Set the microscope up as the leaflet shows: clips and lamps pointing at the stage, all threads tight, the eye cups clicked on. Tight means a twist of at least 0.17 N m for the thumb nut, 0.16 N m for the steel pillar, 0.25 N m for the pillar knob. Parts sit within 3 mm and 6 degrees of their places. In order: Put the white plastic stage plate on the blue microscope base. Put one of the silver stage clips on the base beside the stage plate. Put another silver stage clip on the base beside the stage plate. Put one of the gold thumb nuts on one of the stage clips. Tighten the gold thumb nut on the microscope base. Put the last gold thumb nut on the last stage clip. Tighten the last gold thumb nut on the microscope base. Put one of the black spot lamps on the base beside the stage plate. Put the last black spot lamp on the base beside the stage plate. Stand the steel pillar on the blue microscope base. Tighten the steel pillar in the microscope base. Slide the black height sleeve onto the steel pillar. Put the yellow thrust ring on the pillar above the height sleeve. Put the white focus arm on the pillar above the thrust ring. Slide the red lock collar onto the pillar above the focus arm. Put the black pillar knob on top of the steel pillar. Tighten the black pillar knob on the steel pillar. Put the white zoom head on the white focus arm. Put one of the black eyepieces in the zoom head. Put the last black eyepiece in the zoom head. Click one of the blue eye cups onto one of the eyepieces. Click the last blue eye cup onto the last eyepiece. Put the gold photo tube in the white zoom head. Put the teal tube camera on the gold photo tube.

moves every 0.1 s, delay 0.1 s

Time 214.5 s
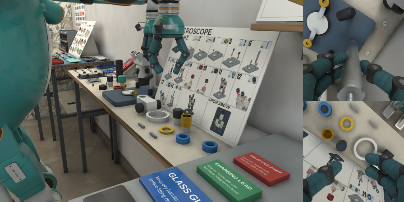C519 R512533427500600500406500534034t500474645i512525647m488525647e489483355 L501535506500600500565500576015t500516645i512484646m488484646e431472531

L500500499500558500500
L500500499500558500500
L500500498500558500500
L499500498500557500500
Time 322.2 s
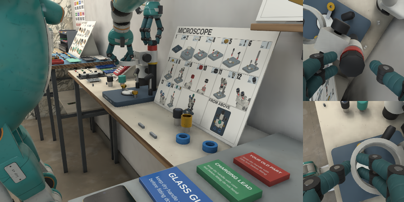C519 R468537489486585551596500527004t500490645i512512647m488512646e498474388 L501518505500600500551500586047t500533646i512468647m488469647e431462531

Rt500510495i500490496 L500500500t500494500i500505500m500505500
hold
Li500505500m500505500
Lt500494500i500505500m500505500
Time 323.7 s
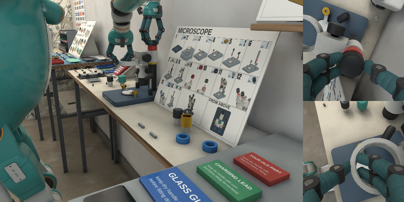C519 R468537489486585551596500527004t500490645i512511647m488512646e498474388 L501518505500600500577500564028t500522645i512478646m488477646e431462531

L500499499499553500500
L500499499499553500500
L499499499500553500500
L499499499500553499500
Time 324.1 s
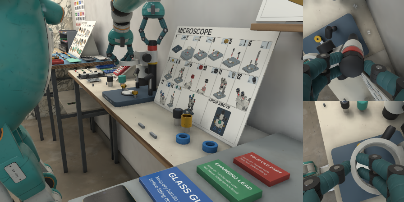C519 R468537489486585551596500527004t500490645i512512647m488512646e498474388 L501518505500600500599500488028t500522645i512478646m488477646e431463530

L499499500500553500500
L499499500500553500500
L499499500500553500500
L499499500499553500500
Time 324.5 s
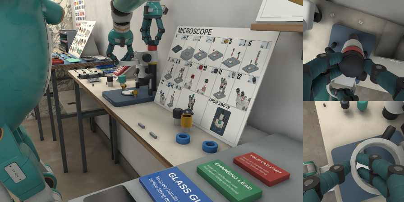C519 R468537489486585551596500527004t500490645i512512647m488512646e498474388 L501518504500600500560500420028t500522645i512478646m488477646e431463531

L499499500499554500500
L499499501500554500500
L499499501500553500500
L499499501499553500500
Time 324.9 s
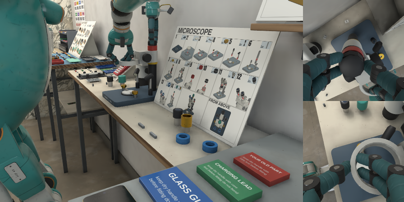C519 R468537489486585551596500527004t500490645i512512647m488512646e498474388 L500518504500600500483500401028t500522645i512478646m488477646e431463531

Rt500511495i500490496m500490496 L500499501499553500500
Rt500509496i500491497m500491497 L500499501500553500500
Rt500510495i500490496m500490496 L500499501500553500500
Rt500512494i500489495 L500499501500553500500
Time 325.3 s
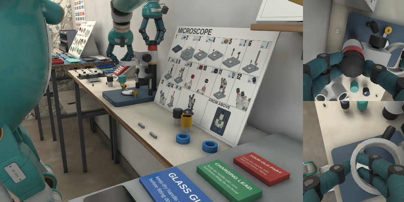C519 R468537489486585551596500527004t500490645i512512647m488512646e498474388 L500518505500600500417500444028t500522645i512478646m488477646e431463532

Rt500513494i500488495m500488495 L500499501499553500500
L500499501499541500500
L500499500500520500500
hold
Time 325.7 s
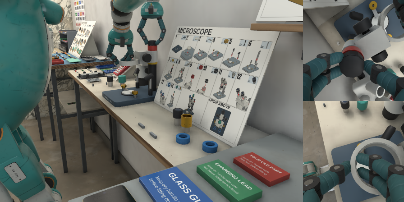C519 R468537489486585551596500527004t500491645i512512647m488512646e498474388 L500518505500600499401500514028t500522645i512478646m488477646e430464532

hold
Lt500483494i500512496m500513496
Lt500494498i500504499m500505499
Lt500501500i500499500m500499500
Lt500502500i500498500m500498500
Rt500509496i500491497m500492497 Lt500503500i500497500m500497500
Lt500503500i500496500m500496500
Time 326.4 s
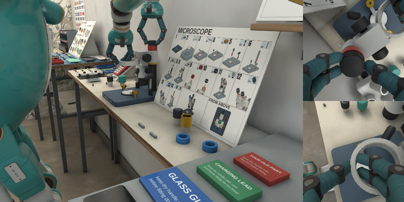C519 R468537489486585551596500527004t500491645i512512647m488512646e498474388 L500518505500600500402500519032t500525646i512476647m488475647e430464532

Rt500510495i500490496m500491496 Lt500508500i500493500m500493500
Rt500512495i500489496m500489496
Rt500513494i500487495m500488495 Lt500505500m500496500
hold
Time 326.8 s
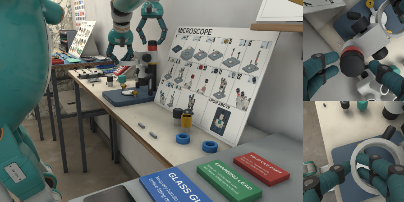C519 R468537489486585551596500527004t500491645i512512647m488512646e498474388 L500518505500600500402500519046t500532646i512470647m488469647e430463532

L500500500500497500500
L500500500500478500500
L500500500500457500500
L500499499500447500500
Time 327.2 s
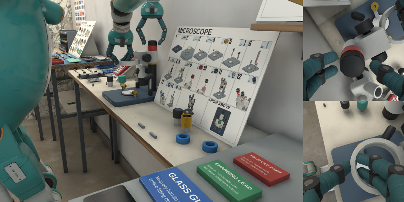C519 R468537489486585551596500527004t500491645i512511647m488512646e498474388 L500518505500600500400500495047t500533646i512469647m488469647e430464532

L500499499500446500500
L501500499501446500500
L501500500501446500500
L501499500500446500500
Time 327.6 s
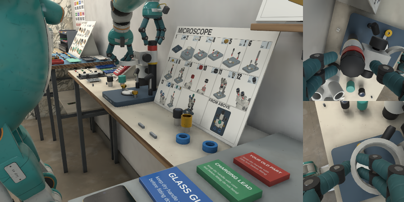C519 R468537489486585551596500527004t500491645i512511647m488512646e498474388 L500518504500600500436500423047t500533646i512469647m488468647e431463531

L501499500500446500500e500503499
L501500500500445500500
L500501500500445500500
L500500500501445500500
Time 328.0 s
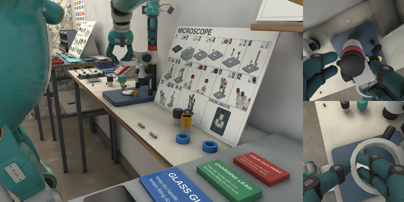C519 R468537489486585551596500527004t500491645i512511647m488512646e498473388 L501518504500600500513500401047t500533646i512469647m488468647e431464531

L501500500501445500500
L501500500500446500500
L500500501500446500500
L500500501500446500500
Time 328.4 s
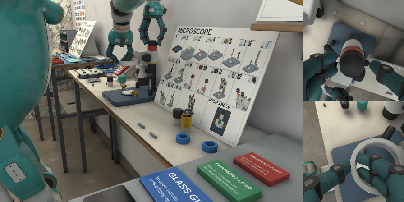C519 R468537489486585551596500527004t500491645i512511647m488512646e498473388 L501518505500600500582500443047t500533646i512469647m488468647e431464531

L500499501500446500500
L500499501501445500500
L500500501501446500500
L500500500500446500500
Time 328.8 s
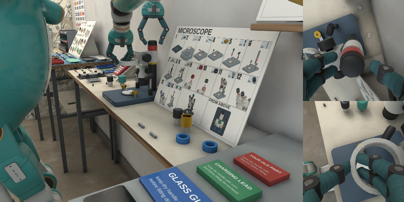C519 R468537489486585551596500527004t500491645i512511647m488512646e498473388 L501518505500600500597500522047t500533646i512469647m488468647e431463531

L500500501500445500500
L499500501500445500500
L499500501500446500500
L499500500500446500500
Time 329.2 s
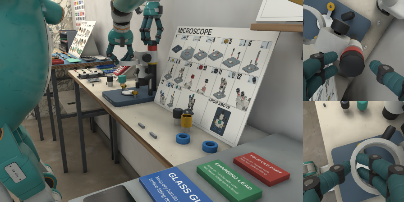C519 R468537489486585551596500527004t500491645i512511647m488512646e498473388 L501518505500600500549500587047t500533646i512469647m488468647e431463531

L499500500500450500500
L500500500500469500500
L500500500500489500500t500495500i500504500m500504500
Li500505500m500505500
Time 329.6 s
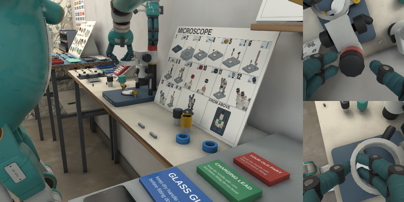C519 R468537489486585551596500527004t500491645i512511647m488512646e498473388 L501518505500600500492500600047t500533646i512469647m488469647e431462531

Lt500494500i500505500m500505500
Lt500494500i500505500m500505500
Lt500494500i500505500m500505500
Lt500494500i500505500m500505500
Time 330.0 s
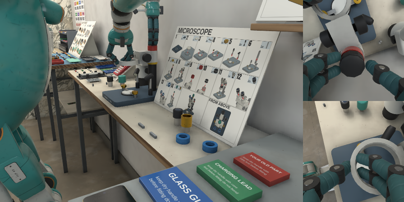C519 R468537489486585551596500527004t500491645i512511647m488512646e498473388 L501518505500600500492500600034t500526646i512474647m488474647e431462531

Lt500494500i500500499m500505500
Lt500493498i500505499m500505499
Lt500482493i500514496m500514496
Lt500473486i500523492m500522491
L500500500500503500500t500471485i500524491m500524490
L500499500500520500500t500470485i500525491m500525490
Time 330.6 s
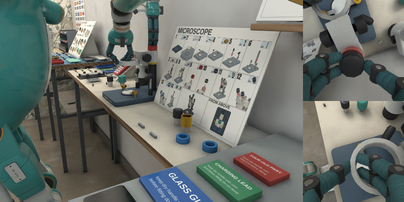C519 R468537489486585551596500527004t500491645i512511647m488512646e498473388 L501518505500600500492500600028t500521645i512477646m488477647e431462531

L500499500500534500500
L500499500500525500500
hold
hold
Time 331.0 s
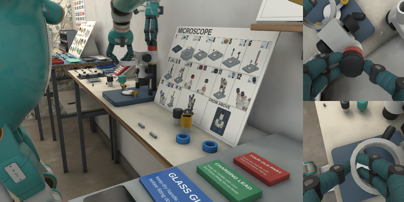C519 R468537489486585551596500527004t500490645i512511647m488511646e498473388 L501519505500600500526501597027t500521645i512477646m488477646e431463531

Rt500511495i500490496m500490495
Rt500509496i500492497m500492496 L500499500500504500500
L500499499500524500500
L500499499500544500500
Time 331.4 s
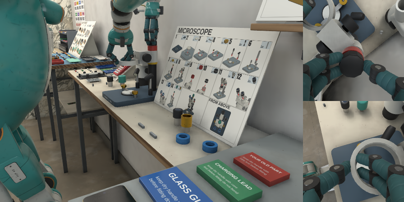C519 R468537489486585551596500527004t500490645i512511647m488512646e498473388 L501519505500600499529501596027t500521645i512477646m488477646e431463531

L500499499500553500500
Rt500510496i500491497m500491496 L500499499500555500500
Rt500511495i500490496m500490496 L500499499500556499500
Rt500513494i500489496m500489495 L500499499500555499500
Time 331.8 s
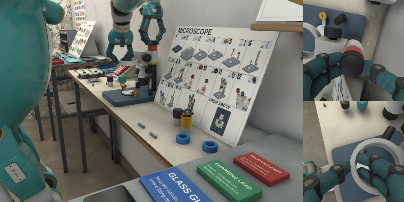C519 R468537489486585551596500527004t500490645i512511647m488512646e498473388 L501519505499600500586501551027t500521645i512477646m488477646e431463530

Ri500488496m500488495 L500499499500555500500
L500499500500555500500
L499499500500556500500
L499499500499555500500
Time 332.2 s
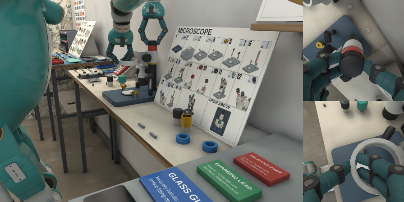C519 R468537489486585551596500527004t500490645i512511647m488511646e498473388 L501519505500600500595501470027t500521645i512477646m488477646e431463530

L499499500499555500500
L499499500499556499500
L499499500500556499500
L499499500500553500500
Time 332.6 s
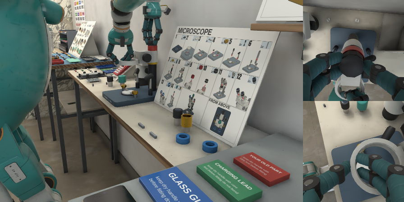C519 R468537489486585552596500527004t500490645i512511647m488511646e498473388 L501519504500600500542500409027t500521645i512477646m488477646e431463531

L500499501499544500500
L500499501499532500500
L500498501500518500500
L500499500500507500500
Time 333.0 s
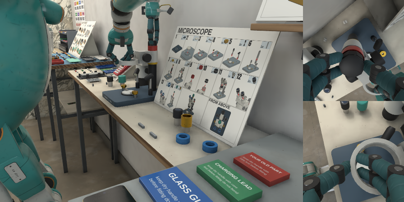C519 R468537489486584552596500527004t500490645i512511647m488511646e498473388 L500519504500600500479500402027t500521645i512477646m488478646e431463531

hold
hold
L500499501499519500500
L500499501499533500500
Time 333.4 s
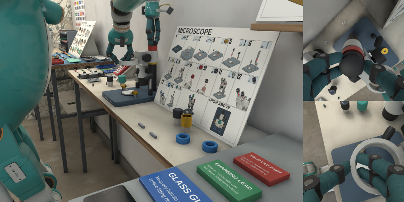C519 R468537489486584552596500527004t500490645i512511647m488511646e498473388 L500519504500600500474500404027t500521645i512477646m488478646e431463531

L500499500500524500500
L500499500500510500500
hold
hold
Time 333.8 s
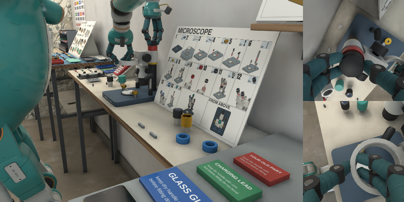C519 R468537489486584552596500527004t500490645i512511647m488511646e498473388 L500519504500600500446500416027t500521645i512477646m488477646e431464531

L500499501500519500500
L500499501500534500500
L500499500500525500500
hold
